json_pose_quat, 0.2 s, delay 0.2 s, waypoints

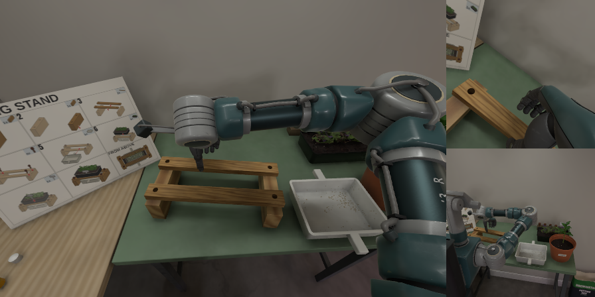R 482 38 116, 0 0 -100, 100 -5 0, 52, tips 15 14 125, 21 80 126, 4 81 125, -13 80 121, -28 83 109. Base. Head -3 43. Camera 136 -6 475, 73 -4 -68, -5 -100 0
{"arm": {"position": [0.482, 0.038, 0.116], "rotation": [0.002, 0.723, 0.691, 0.001], "gripper": 0.052, "thumb": [0.015, 0.014, 0.125], "index": [0.021, 0.080, 0.126], "middle": [0.004, 0.081, 0.125], "ring": [-0.013, 0.080, 0.121], "little": [-0.028, 0.083, 0.109]}, "base": [0.000, 0.000, 0.000], "head": [-0.050, 0.749]}

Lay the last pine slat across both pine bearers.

{"arm": {"position": [0.483, 0.038, 0.093], "rotation": [0.001, 0.722, 0.692, 0.001]}, "head": [-0.048, 0.749]}
